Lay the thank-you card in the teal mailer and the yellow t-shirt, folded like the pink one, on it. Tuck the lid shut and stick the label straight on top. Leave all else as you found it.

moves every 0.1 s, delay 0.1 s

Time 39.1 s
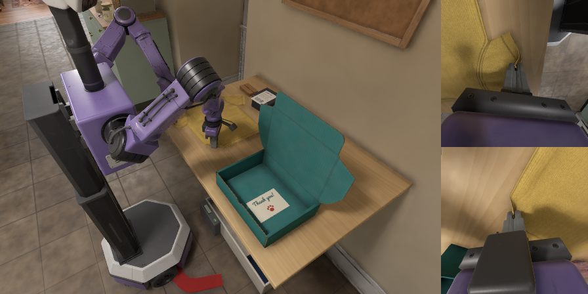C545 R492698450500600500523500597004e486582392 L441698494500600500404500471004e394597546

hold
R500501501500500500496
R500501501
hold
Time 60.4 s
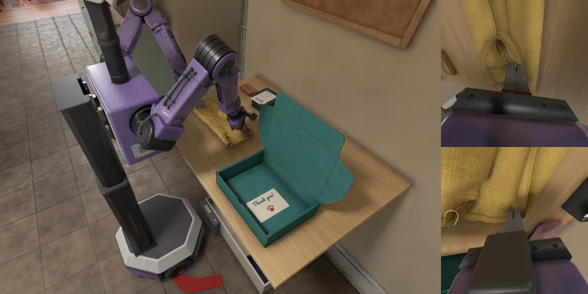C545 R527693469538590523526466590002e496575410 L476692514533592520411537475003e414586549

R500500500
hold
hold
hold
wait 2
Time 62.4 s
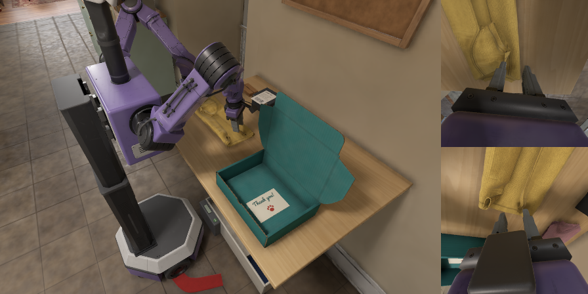C545 R518681464513599507544488589036e497574396 L467680512508600505405509471036e403586554

R483468510495517511500 L500476514496500507500
R487476507497513509500 L500482510
hold
hold
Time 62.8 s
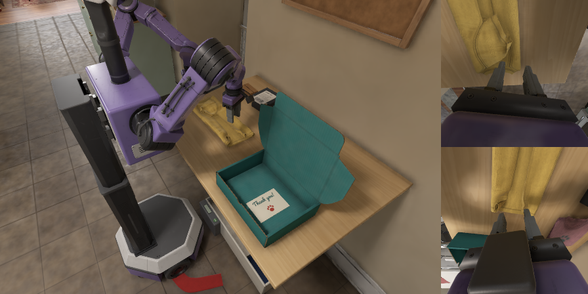C545 R512671467502600501560498580040e494572397 L466673516501600501404501471040e399586555

R499498500
hold
hold
R498501498500508500500 L508500497500493500500
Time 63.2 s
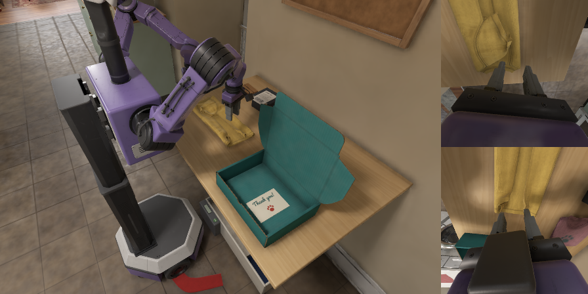C545 R512669467500600500562500578040e494572396 L466672517500600500404500471040e398585555

R496503495500515500500 L517500493500486500500
R494504492500522500500 L524500490500480500500
R494504490500525500500 L527500488500477500500
R493504490500526500500 L528500488500476500500
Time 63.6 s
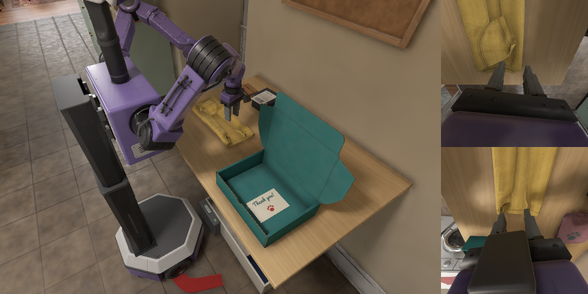C545 R511670466500600500571500570040e492571397 L470672515500600500408500461040e403585553

R493504491500526500500 L529500488500476500500
R492504491500526500500 L529500488500476499500
R493503491500526500500 L529500488500476499500e526499484
R493504491500526500500 L529500488500476499500e525499484
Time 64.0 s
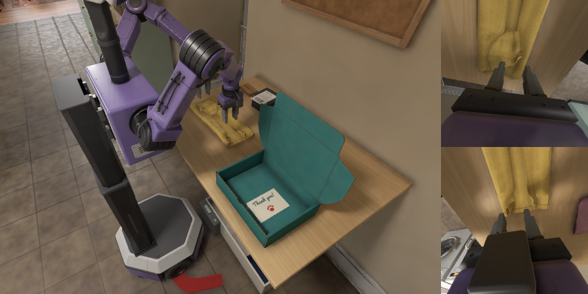C545 R508671463500600501588500548040e487567398 L479672512499600500421500439040e411585549

R493503491500526500500 L528500488500476499500e524500483
R493504491500526500500 L528500488500476500500e524501484
R494504492500526500500 L528500488499476500500e524503484
R494504492500526500500 L528500488499476500500
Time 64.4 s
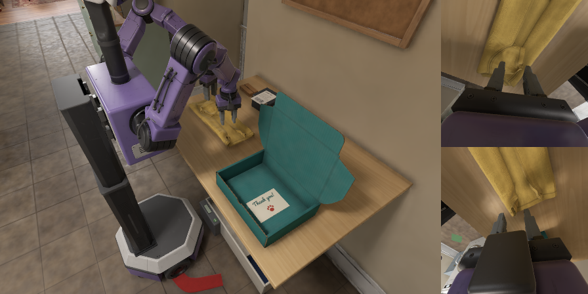C545 R506672460500600501598500522040e482565399 L488672508500600500439500420040e419585544

R495504493500525500500 L527500488500477499500
R497503495500518500500 L519500491500483499500e516515500
R498501497500511500500 L511500494e511528516
Le506539528
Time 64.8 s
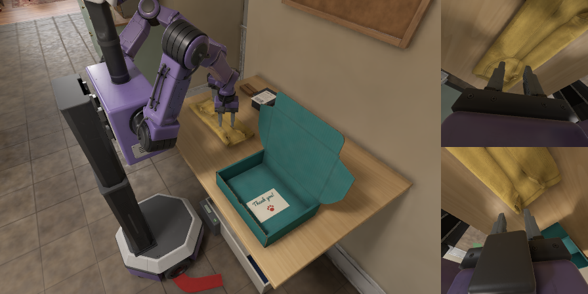C545 R505674458500600500600500495040e478563401 L496672504500600500460500408040e426586540

Le505545530
Le504548528
Le505550524
R500500499500500500503 L501500500500500500503e505551520
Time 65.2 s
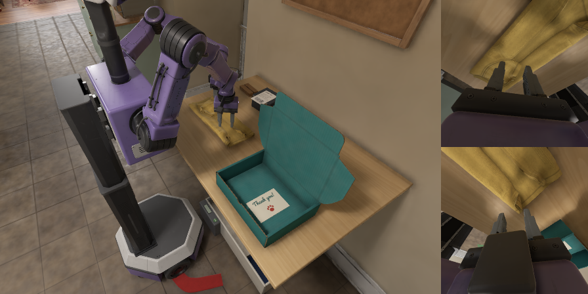C545 R504674458501600500600499491040e477563401 L497672504500600500464500407040e428599548

R499501498500505500500 L506500497500495500500e509541510
R498502497500513500500 L513501493500487500500e515529498
R497503496500520500500 L522502486500481500500e523516485
R497504494501524500500 L529504478500477501500
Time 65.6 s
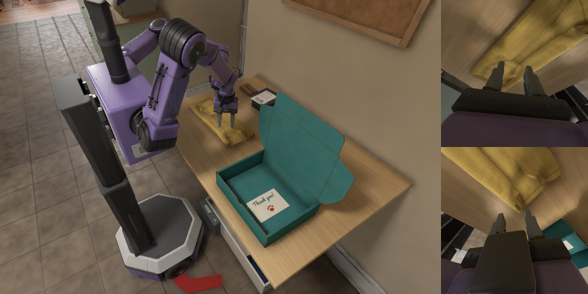C545 R504674457501600500599499487043e476562402 L498672503500600500468500405043e431612552

R498505494501526500500 L534505471500475501500
R499506494501526499500 L535507467500474501500
R499506495501526499500 L535508465500474501500
R500506496501526499500 L535509464500474501500
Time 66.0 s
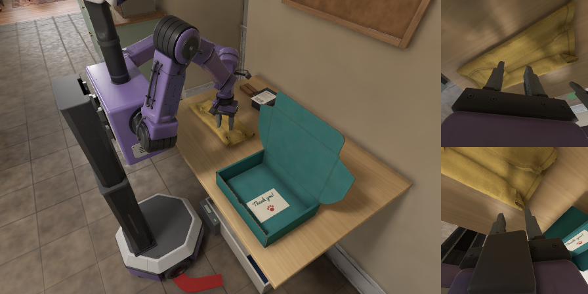C545 R503675456501600501592500462043e472561404 L508673496499600500493500400043e440615544

R500505497502526499500 L534508463500474501500
R501506498502526499500 L534509463500474501500
R502506498502526499500 L534509463500474501500
R502506498502526499500 L534509464500474501500
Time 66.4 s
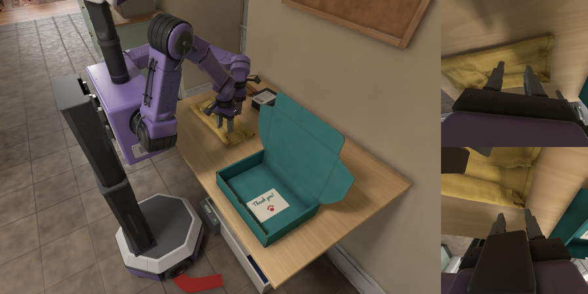C545 R503677455502600502578499437043e468561408 L518676485497600499520500402043e449618530

R501508498501524499500 L531511467499476501500
R501510499501521499500 L527513471500478500500
R501517499501515500500 L520519478500484500500
R501525499501509500500 L513526486
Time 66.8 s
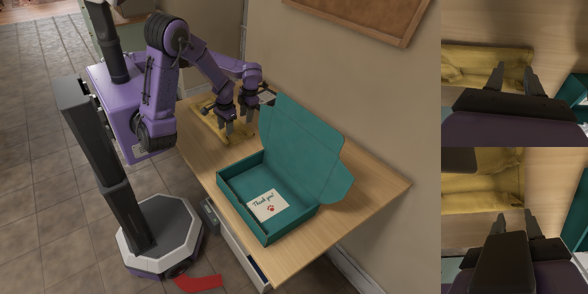C545 R504680454504600503559500419043e465561412 L528679474495600498545500411043e456622513

R500524499 L508524493
hold
hold
L500502500
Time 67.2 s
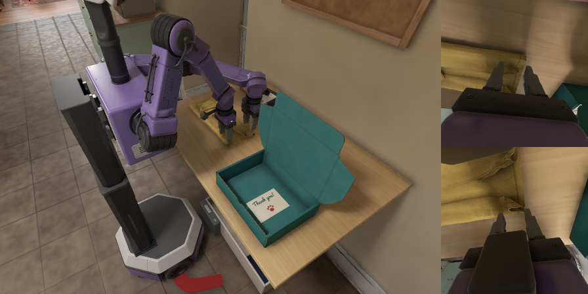C545 R504686454504600503552500415043e469563417 L532686471495600497552500415043e457627505

hold
R500500500
L500500500
hold
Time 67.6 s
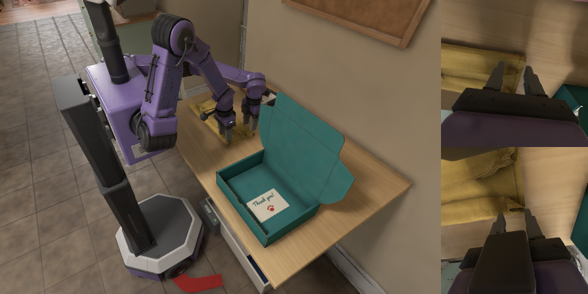C545 R504687454504600503552500415043e469563417 L532687470496600498552500415043e457627505

R500502500 L500502500
R500508501 L499508500
R501515502500500499500 L499515500
R502520503 L499520501499500501500
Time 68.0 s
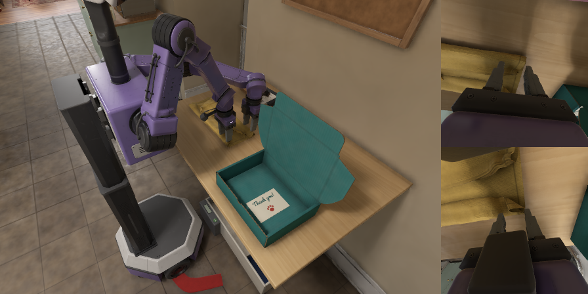C545 R504687454504600503552500415043e469564417 L532687470496600498552500415043e457628505

R502521503 L499521501
R501518503 L499518501
R500515502500500500497 L499515500
R500512501500500500496 L500512500500500500497
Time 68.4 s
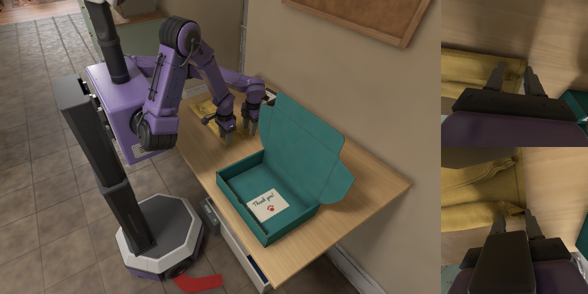C545 R505694455505600503552500415043e472566422 L531693471495600497552500415043e457631505

R500510500 L500510500500500500509
R500507500500500500503 L500507500
hold
hold
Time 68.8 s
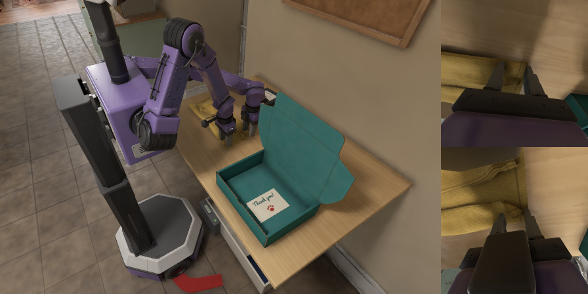C545 R505697455505600503552500415042e474568424 L531697471495600497552500415042e457633505

hold
hold
R500502499500500500500
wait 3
R499502501500500500493 L500501501500500500493
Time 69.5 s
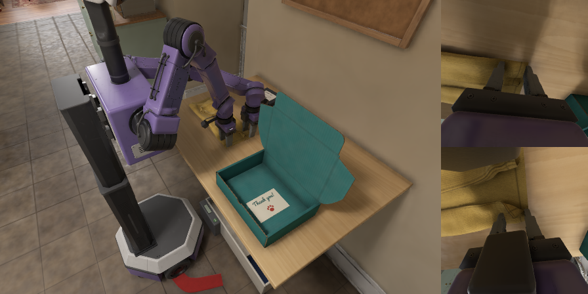C545 R505697455505600503552500415042e474568424 L531697471495600497552500415042e457633505

R498502502500500500490 L499501502500500500490
R497501503500500500490 L498501504500500500494
R497501504500500500490 L498500505500500500490
R497502504 L498501505
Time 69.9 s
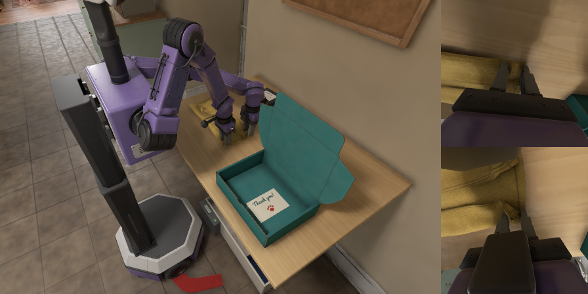C545 R504697456506600503552500415023e474568425 L531697471495600497552500415022e457633506

R497502504500500500494 L498501505500500500495
R497502505 L498501504
R497502505500500501494 L497501505500500500493
R497502505 L498501505
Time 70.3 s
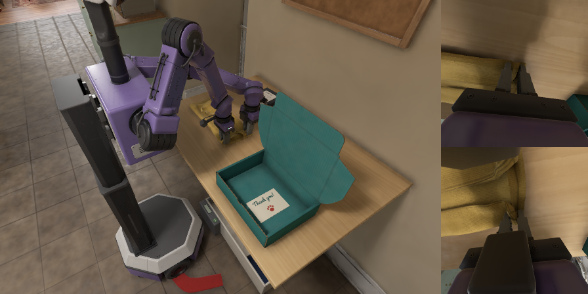C545 R504697457506600503552500415013e473568426 L530697472495600497552500415011e457633508

R497502505500500501494 L498501505500500500495
R497502505 L498501505
R497502505 L497501505
hold
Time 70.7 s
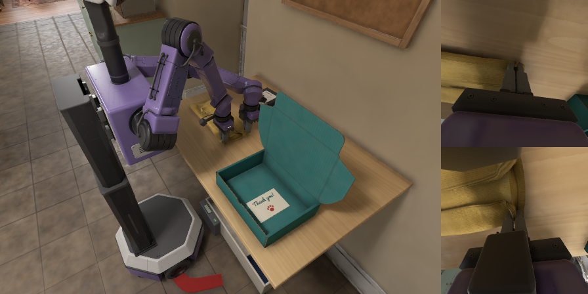C545 R503697458505600503552500415008e473568426 L529697474495600497552500415007e457632510

R498502503500500500497 L499501503
hold
hold
R500502500
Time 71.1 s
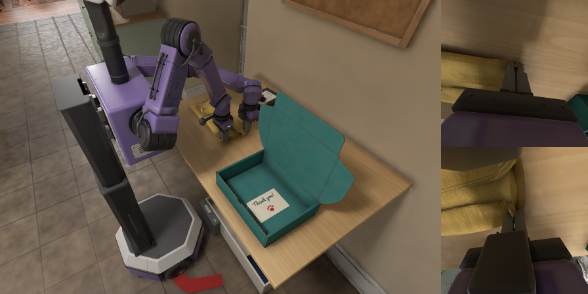C545 R502697459506600503552500415008e472569427 L529697474495600497552500415007e456632512

hold
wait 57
Re507501497
Re515501491
Re523502484
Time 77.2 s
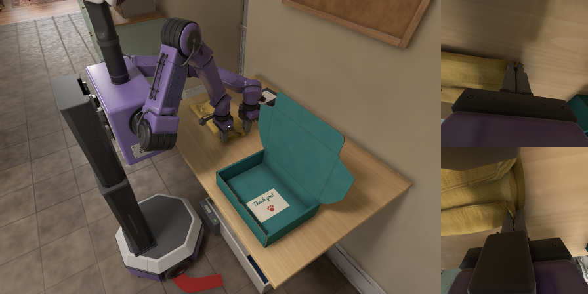C545 R502697459506600503552500415008e472568426 L529697474495600497552500415007e456632512

Re528503480
Re531505477
Re533507475
Re535510473
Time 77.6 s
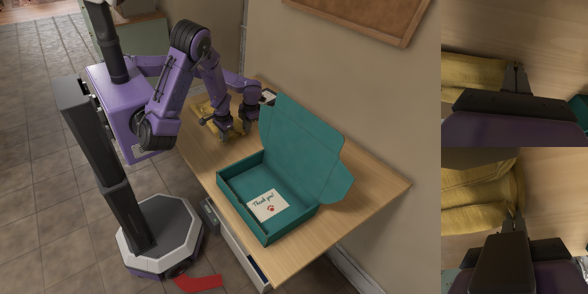C545 R502697459506600503552500415008e479569421 L529697474495600497552500415007e456632512

Re537513471
Re540517468
Re543522465
Re546529461
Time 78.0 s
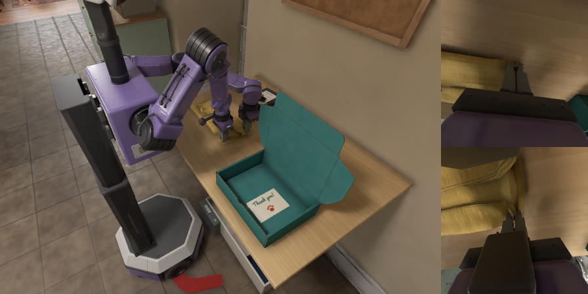C545 R502697459505600503552500415008e490572412 L529697474495600497552500415007e456632512

R500503500500500500500e547536459
Re547544457
Re544551457
Re540557459
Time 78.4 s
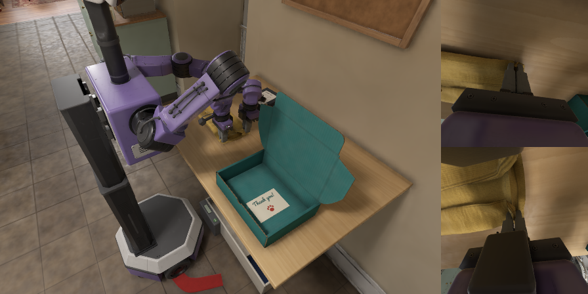C545 R502697459505600503553500415008e504581400 L529697474495600497552500415007e456632512

Re535560462
R502499501e526552469 L500498502
R501493502e515533480 L499492504
R500487504500500501500 L497486506
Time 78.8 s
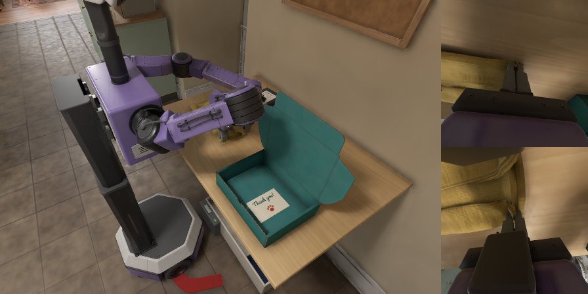C545 R502697459505600503553500415008e515598388 L529697474495600497552500415007e456632512

R498483506499500501500 L496482507
R495481508499500501500 L494480509
R493479510 L493479510499500500500
R492478512 L492478513498500500500
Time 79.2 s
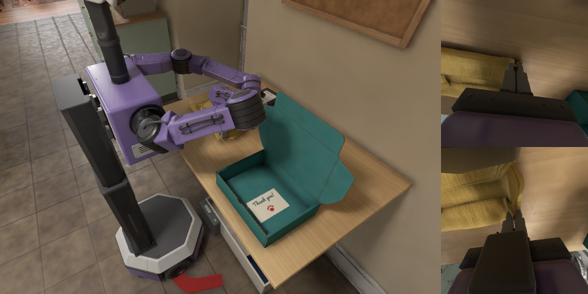C545 R501692461504600502553500415007e516600386 L528692477495600497552500415007e456629515

R490477515500500499500 L490477516497500500500
R489477518e494487515 L488477518497500501500
R487477520e494487517 L487476520496500501500
R487477521500500498500e493487518 L486477520496500501500
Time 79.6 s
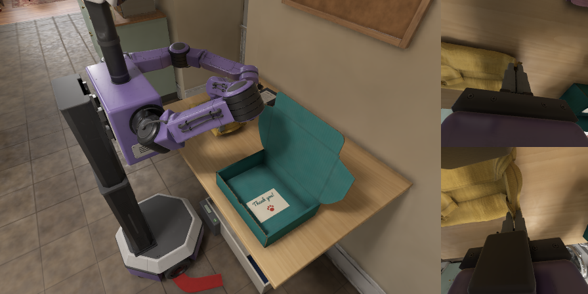C545 R498685465505600502553499415007e514596389 L525684482495600494552498415007e453625523

R487478521e492486520 L487478521496500500500
R486479522e492487522 L486479523496500500500
R485480524500500499500e491487524 L485481524496500499500
R483482526499500499500e490488527 L484482526496500499500
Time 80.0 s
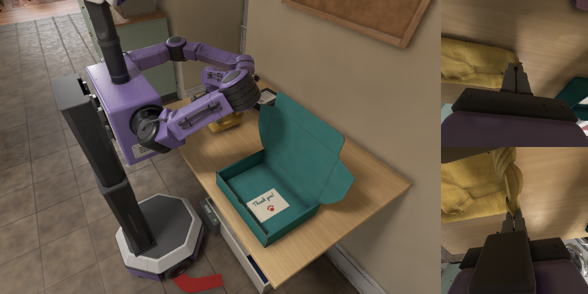C545 R494678472507600502552498415007e512592395 L521678488495599490552494415006e449622531

R483484527e489489529 L483483527496500498500
R482485528e489491530 L482485528496500498500
R482486528499500499500e488492530 L482486528496500498500
R481488529e488494531 L482489528496500498500
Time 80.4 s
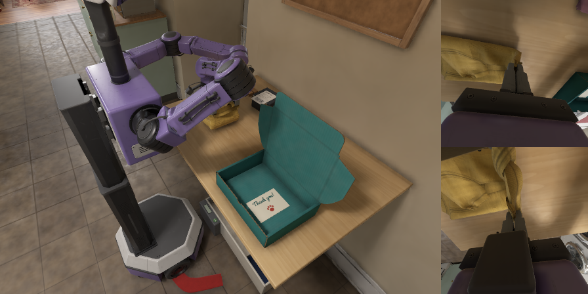C545 R489673480508600501552497415007e509588404 L515673496497599485552489415006e443620541

R481492529499500499500 L481492529496500498500
R481497529 L481497529495500497500
R482502529499500500500 L481502529495500497500
R482506529499500500500 L482506529495500497500
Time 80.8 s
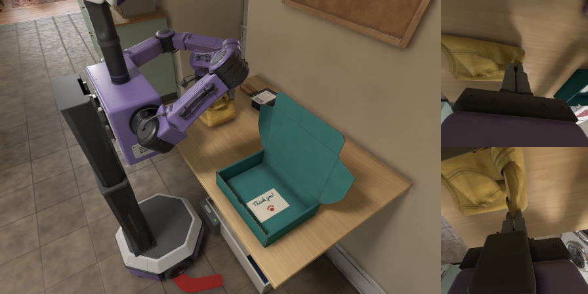C545 R484670489509600500552495415007e505586414 L510670505500598481552484416006e435620550

R482509529499500499500e488507535 L482509529495500497500
R482511528499500499500 L482511528495500498500
R482513528499500499500 L482513528495500497500
R483515526 L483515526495500498500
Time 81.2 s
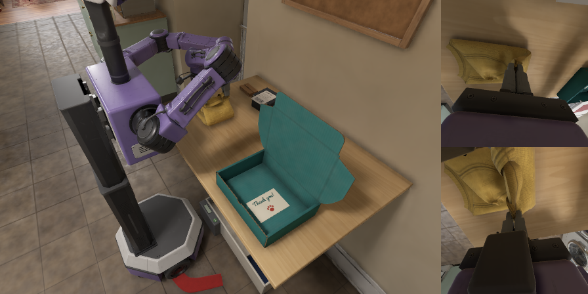C545 R478673498509600498552494415007e501587425 L504673514503597476551477417006e426624558

R485516524499500499500 L485515524495500497500
R487516521 L487516521496500498500
R488516519e490513524 L489516519496500498500
R489517518500500499500e494517521 L489517517496500498500
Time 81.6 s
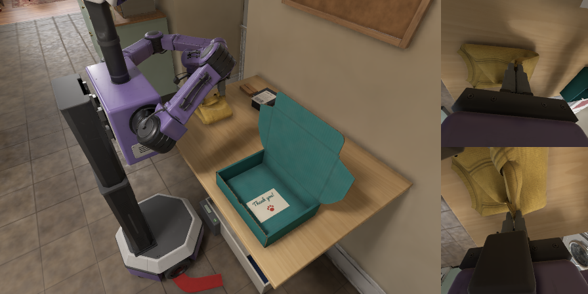C545 R473678506510599497552492415007e496590434 L500678522506595471550472418006e418627564

R490517517499500499500e495520521 L490518517496500498500
R490518516 L490518517496500497500
R490518516 L490518517497500497500
R490519516 L489518516497500497500
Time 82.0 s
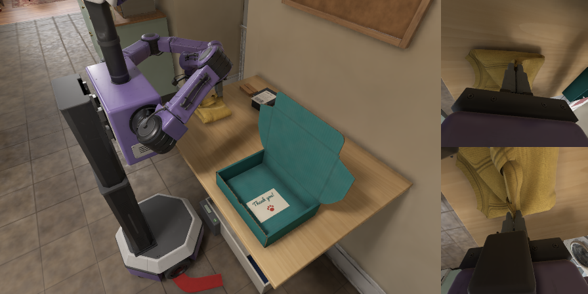C545 R470683511511599496552491415007e494596441 L497683527508594467550467420006e412631566

R490519516499500499500 L489518516497500498500
R491515513 L491516513497500498500
R494510509
L497505504
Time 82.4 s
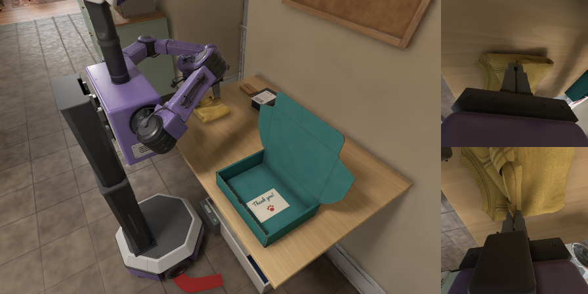C545 R467689516512599494552489415007e491600447 L494689532511593464549463421006e406634568

hold
L500500500
hold
hold
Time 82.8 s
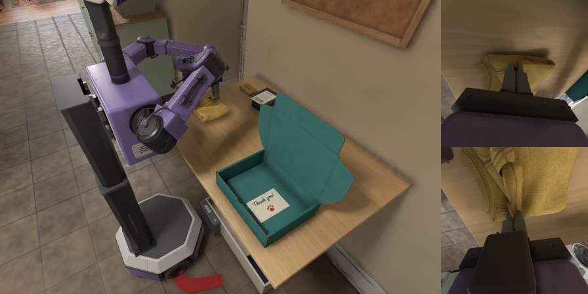C545 R467689516512599495552489415007e490601448 L493689532511592463549463421006e405635568

hold
R498501502500500500508 L499501502500500500509
R497502504501500501511 L497502505500500500512
R494503508502500502500 L494503509500500501500
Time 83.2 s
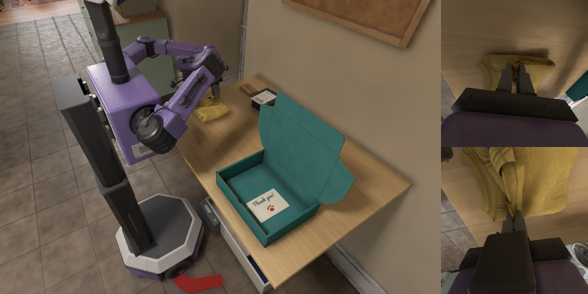C545 R467690517512599495552489415018e490601448 L493689533511592463549463421018e405635569

R493502512504500503500e502508503 L492503512501500501500
R491501515505500504500 L491502514
R490500516506500505504 L491500515502500501504
R490499516506500505500 L490499516503500502500
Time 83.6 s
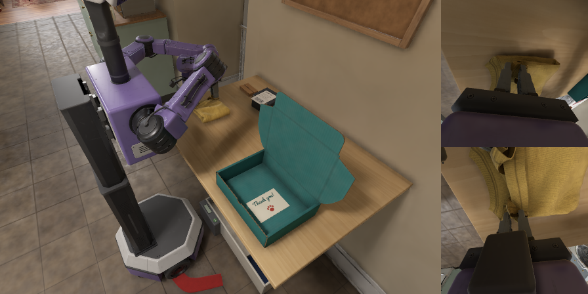C545 R465690520509600498552494415022e489603449 L491690536510593464549464421022e403635569

R489498517506500505503 L490498517504500502503
R489496517506500505500 L489496518504500503500
R490493516506500506504 L490493519505500503504
R492486511505500505500 L490486520507500504500
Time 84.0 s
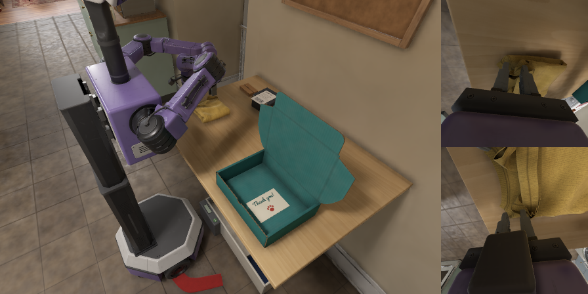C545 R461690526503600504552502415029e489605450 L488690542508594467550468419029e400633570

R496478503504500504504e508494491 L491478521509500506504e500487500
R501468493503500503500 L491468522511500507500
R507461484502500502504 L492461521511500508504
R510456478 L493456521512500508500
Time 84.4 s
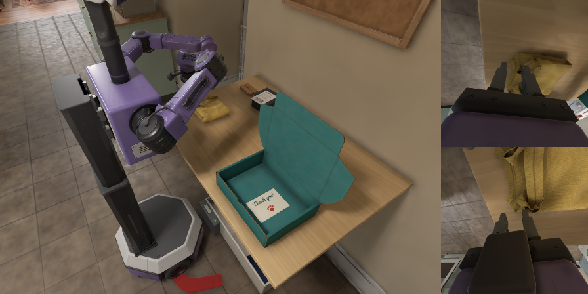C545 R460683526499600509552508415037e491604448 L485683548503597476551478417037e400629570

R510457476e513475472 L493456520512500508500
R507467482 L495466515
R504481489 L497480509506500503500
hold
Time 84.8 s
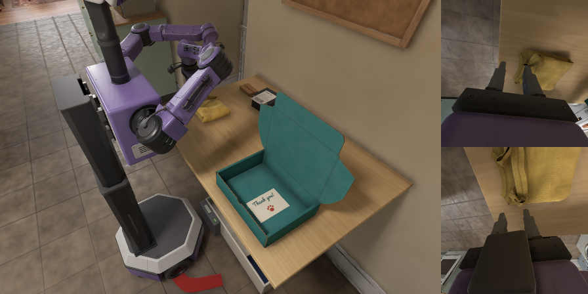C545 R463671520498599510552509415037e495596440 L483670554496599487552491415037e402621569

L499498502501500501500
hold
hold
R516504489499500500503
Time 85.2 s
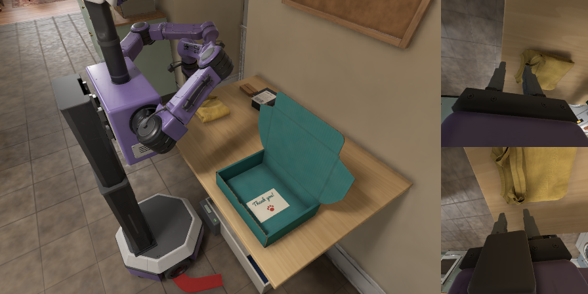C545 R463669520498600509552509415037e496595439 L483669555495599489552493415037e402619569

R531508480498500500506
R545511471e528505471
R550513468497500501503e530508468
R551515467497500501500e529510467
